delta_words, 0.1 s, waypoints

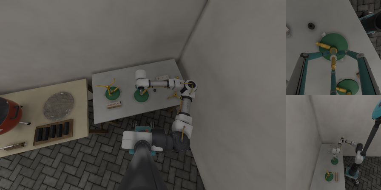R -19 908 393, 0 100 0, -80 0 -60, 32, tips 0 -22 200, 20 11 200, -19 11 199. Base. Camera 1030, 0 93 36, 100 0 0

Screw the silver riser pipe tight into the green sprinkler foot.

R right 0 ccw 32 close 1t500500500i499499500m500500500 B500499500
